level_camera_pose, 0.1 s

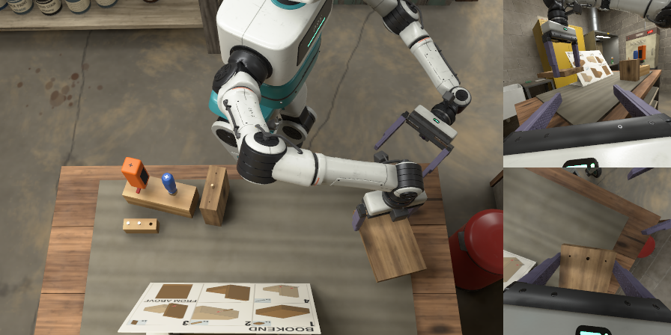R 279 1245 394, -1 100 0, 97 1 24, 120. L 352 1292 569, -70 0 -71, -71 0 70, 128. Base. Camera 1401, -3 92 40, 100 3 0
R570811348499600500597501524120 L588823392430500429429500570128 B500500500

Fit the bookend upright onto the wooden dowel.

R573803355500600500597500524100
